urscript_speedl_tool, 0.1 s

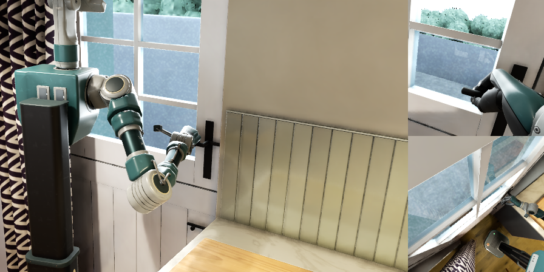R -62 528 1598, -18 70 69, 43 -57 70, 0, tips 15 45 123, 21 56 127, 5 50 125, -13 47 122, -27 53 109. Camera 1689, 1 29 96, 100 -4 0

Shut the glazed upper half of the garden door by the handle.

speedl(in_tool([-0.011, -0.001, -0.005, 0.00, 0.00, 0.00]), a=5)
rq_move(255)
set_thumb([0.000, 0.000, 0.000])
set_index([-0.003, 0.009, -0.008])
set_middle([-0.001, 0.013, -0.006])
set_ring([0.000, 0.010, 0.000])
set_little([0.000, 0.009, 0.000])
